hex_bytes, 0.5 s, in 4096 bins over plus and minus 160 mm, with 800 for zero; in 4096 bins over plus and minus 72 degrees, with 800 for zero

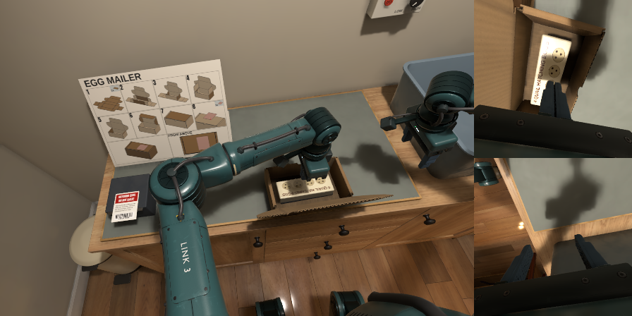R 410 548 342, 24 97 2, -14 1 99, 72. L 138 603 314, 0 100 0, -14 0 99, 1. Base. Camera 718, -7 85 53, 100 8 0

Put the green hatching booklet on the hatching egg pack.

800800800800800800583D94AC67E57F385A80862A800800800
